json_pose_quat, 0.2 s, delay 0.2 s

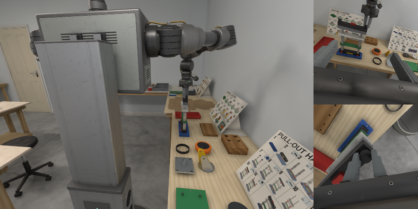R 457 -369 1082, 0 0 -100, -82 57 0, 23. L 469 73 1182, 0 -99 -15, -100 0 0, 110. Base. Camera -523 -279 1353, 94 11 -33, 11 -99 -2
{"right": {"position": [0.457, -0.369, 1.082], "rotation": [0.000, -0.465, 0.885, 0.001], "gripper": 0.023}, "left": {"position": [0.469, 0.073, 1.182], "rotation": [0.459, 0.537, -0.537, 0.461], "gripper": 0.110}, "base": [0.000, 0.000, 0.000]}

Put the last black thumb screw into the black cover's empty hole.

{"right": {"position": [0.456, -0.372, 1.081], "rotation": [0.000, -0.047, 0.999, 0.000], "gripper": 0.000}, "left": {"position": [0.469, 0.072, 1.182]}}
